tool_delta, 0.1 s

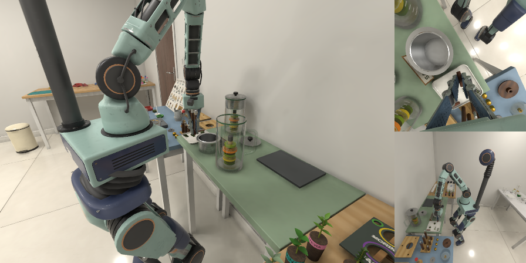R -25 353 822, 1 100 1, -99 1 -16, 11. Base. Camera 1205, -1 40 92, 100 3 0

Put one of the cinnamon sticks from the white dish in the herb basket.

R513490479500500511498 B500500500
